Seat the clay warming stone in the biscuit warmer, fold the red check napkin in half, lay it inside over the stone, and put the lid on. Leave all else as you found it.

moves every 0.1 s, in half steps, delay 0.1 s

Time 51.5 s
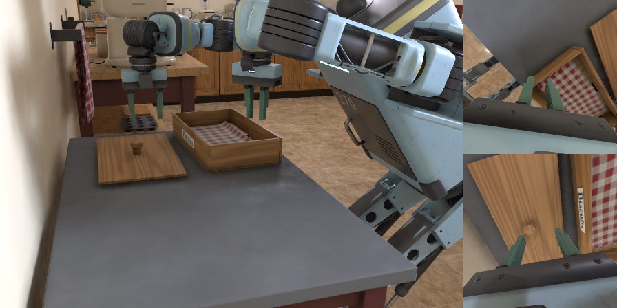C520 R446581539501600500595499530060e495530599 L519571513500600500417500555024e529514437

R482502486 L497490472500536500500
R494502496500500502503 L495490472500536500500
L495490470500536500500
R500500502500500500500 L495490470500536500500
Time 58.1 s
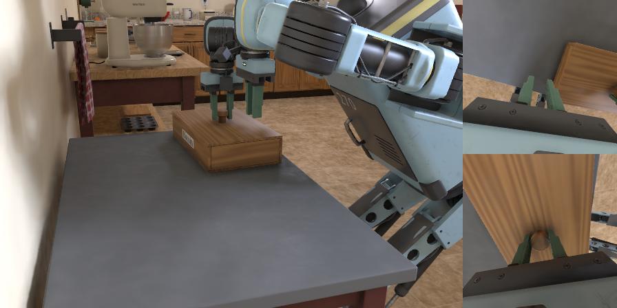C520 R497585560500600500593500536033e508531636 L517566499500600500464500593024e535517424

hold
hold
hold
hold
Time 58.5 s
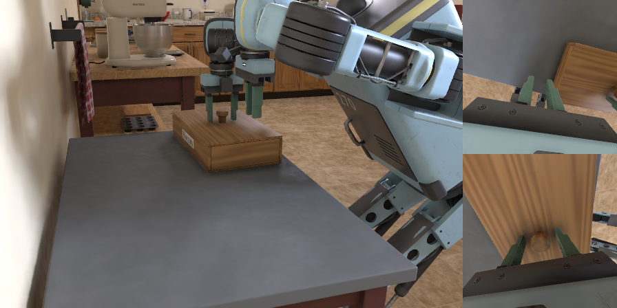C520 R497586560500600500593500536062e508532636 L517566499500600500464500593024e535517424

hold
R500492500
R502478500
R502454500
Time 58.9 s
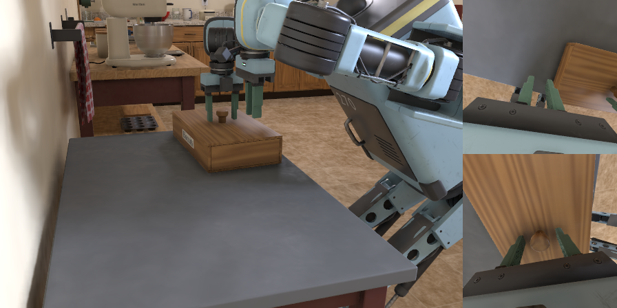C520 R497585560500600500593500536062e508531636 L517566499500600500464500593024e535517424

R500426500
R500410500
R500406500e504452492
R500420500e504456490
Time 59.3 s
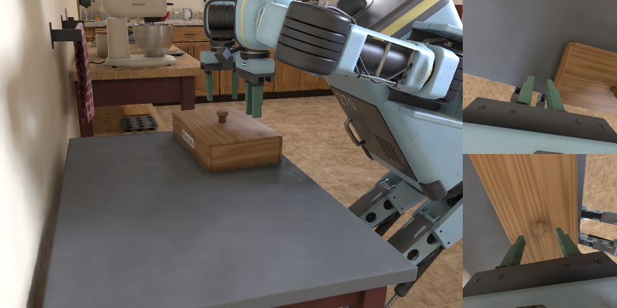C520 R497569560500600500593500536062e508525636 L517566499500600500464500593024e535517424

R500446500
R500472502
R500486502
R500496500
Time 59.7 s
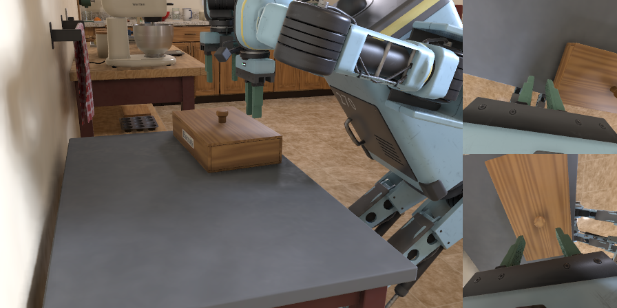C520 R497558560500600500593500536062e509519635 L517566499500600500464500593024e535517424

hold
hold
R500500500
hold
